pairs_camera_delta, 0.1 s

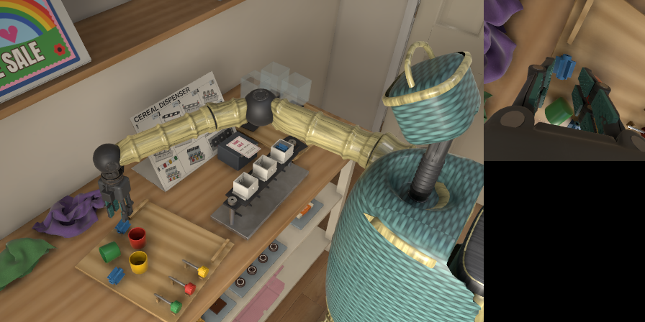R -393 162 1476, -4 74 68, 94 26 -23, 38. Base. Camera 1229, 3 -74 -67

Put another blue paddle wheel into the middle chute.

position x=-1 y=+5 z=+4 rotation rx=+0.0 ry=-0.1 rz=-0.1
